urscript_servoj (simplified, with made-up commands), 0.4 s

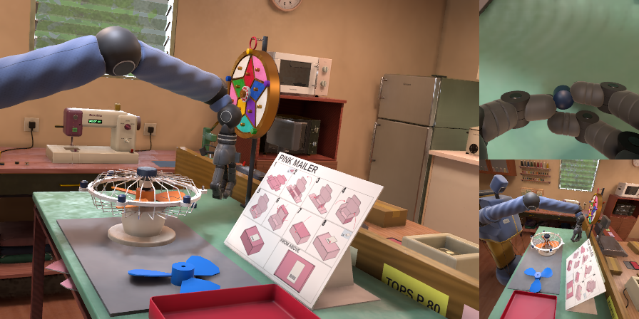R joints 116 -5 -126 59 -71 41 91, 931 115 934, -1 -1 -100, 48 88 -1, 1, tips 0 -14 159, 15 19 161, -15 0 156. Torso joints 532. Base. Camera 639 -1498 1333, 20 97 -16, 98 -19 10
servoj([2.0175, -0.0889, -2.1953, 1.0287, -1.2369, 0.7163, 1.5901])
rq_move(253)
set_thumb([0.000, -0.014, 0.159])
set_index([0.015, 0.019, 0.161])
set_middle([-0.015, 0.000, 0.156])
set_torso([0.532])
set_base([0.000, 0.000, 0.0000])

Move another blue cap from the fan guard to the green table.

servoj([1.9434, -0.0604, -2.1679, 1.0677, -1.1922, 0.6144, 1.6322])
rq_move(255)
set_thumb([0.000, -0.008, 0.155])
set_index([0.015, 0.007, 0.155])
set_base([0.000, 0.000, 0.0005])
